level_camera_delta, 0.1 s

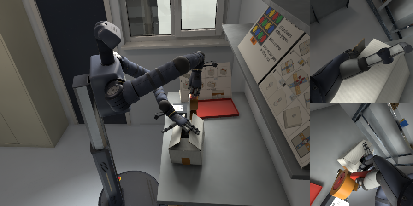R 193 779 1198, -16 96 24, -9 23 -97, 16, tips 16 31 124, 25 61 125, 6 62 124, -12 49 114, -16 26 75. L 107 963 1011, 28 92 -28, -64 39 66, 96, tips 123 -4 33, 27 -130 110, 4 -158 97, -16 -147 95, -29 -95 107. Base. Camera 1095, -4 57 82, 100 8 0

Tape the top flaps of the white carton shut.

R499499500501500500485t505542477i495477489m499486495r500499499l502500498 L501467500500500498500t500500500i494497497m501506508r501506507l499495498 B500500500
